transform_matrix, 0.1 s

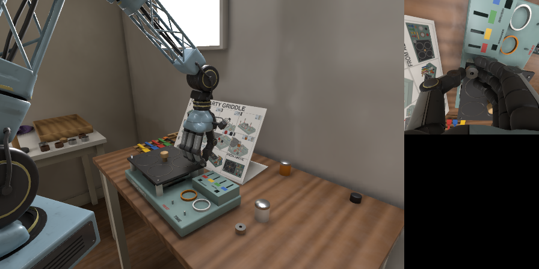R 594 -176 121, -7 3 -100, -92 38 8, 23, tips 0 -24 175, 30 14 176, 0 23 178, -30 15 176. Base. Camera -105 -478 484, 87 36 -34, 38 -93 -3
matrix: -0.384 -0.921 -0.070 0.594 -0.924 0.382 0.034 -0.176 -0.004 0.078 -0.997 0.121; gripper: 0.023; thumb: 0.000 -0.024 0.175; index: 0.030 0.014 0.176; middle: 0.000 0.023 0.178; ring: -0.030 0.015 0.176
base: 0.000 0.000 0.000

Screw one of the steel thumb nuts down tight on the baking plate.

matrix: -0.391 -0.919 -0.047 0.593 -0.920 0.391 0.025 -0.175 -0.005 0.054 -0.999 0.122; gripper: 0.008; thumb: 0.000 -0.021 0.174; middle: 0.000 0.016 0.176
